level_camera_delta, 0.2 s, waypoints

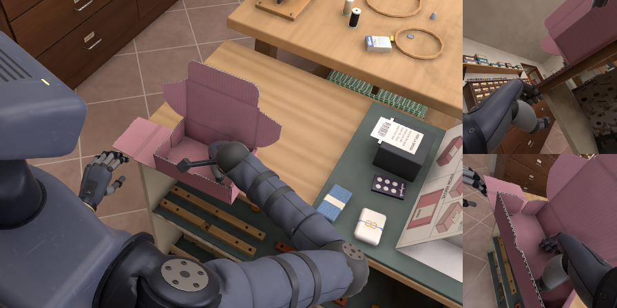R -8 984 711, 0 100 1, -18 -1 98, 82, tips 15 -2 124, 21 95 125, 4 95 125, -13 96 121, -27 96 107. L -264 1052 770, 38 53 76, -14 85 -51, 40, tips 15 -20 124, 21 -75 126, 4 -74 125, -12 -75 121, -27 -77 109. Base. Camera 1800, 2 78 62, 100 -3 0

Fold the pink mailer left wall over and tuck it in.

R500508499500500500501t500500500i500500500m500501501r500500500l500501500 L506491519500500500499t499500500i500500500m500500500r500499500l500500500 B500500500
